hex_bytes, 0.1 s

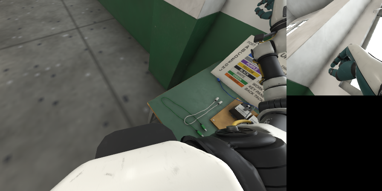R 562 196 593, -1 31 95, -12 -94 31, 0, tips 15 38 125, 16 56 125, 6 44 74, -10 40 66, -22 39 60. Base. Head -12 57. Camera 614, 1 88 47, 100 -1 0

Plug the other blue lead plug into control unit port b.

7BC7F68138357DE85AFF9800800800800800800800800800800800800800800800800800800800800
